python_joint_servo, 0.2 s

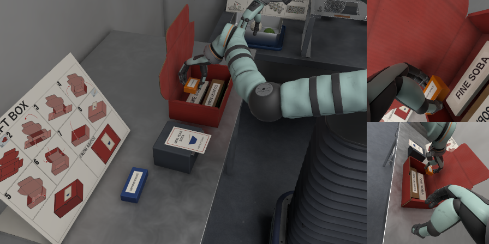R joints 39 71 -24 118 105 -77 18, 458 -237 973, 0 1 -100, 64 77 0, 49, tips 13 9 105, 17 70 105, 3 70 105. L joints 73 20 -61 78 55 -103 89, 599 8 906, 10 24 -97, -99 11 -8, 35, tips 13 -12 104, 18 -60 105, 3 -60 105. Torso joints 245. Base. Camera 363 893 1556, 21 -71 -67, -96 -28 -1
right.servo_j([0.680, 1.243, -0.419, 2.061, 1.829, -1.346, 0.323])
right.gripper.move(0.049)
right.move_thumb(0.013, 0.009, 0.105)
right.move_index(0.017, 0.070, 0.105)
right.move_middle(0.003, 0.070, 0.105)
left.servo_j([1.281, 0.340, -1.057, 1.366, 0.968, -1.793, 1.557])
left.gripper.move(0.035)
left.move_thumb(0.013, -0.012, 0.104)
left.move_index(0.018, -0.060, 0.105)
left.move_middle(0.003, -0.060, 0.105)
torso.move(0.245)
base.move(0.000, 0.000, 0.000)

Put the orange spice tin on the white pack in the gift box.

right.servo_j([0.679, 1.243, -0.419, 2.060, 1.830, -1.345, 0.321])
right.move_index(0.017, 0.071, 0.105)
right.move_middle(0.003, 0.071, 0.106)
left.servo_j([1.279, 0.343, -1.056, 1.367, 0.965, -1.786, 1.555])
left.gripper.move(0.020)
left.move_thumb(0.015, -0.034, 0.100)
left.move_index(0.017, -0.048, 0.102)
left.move_middle(0.004, -0.051, 0.103)
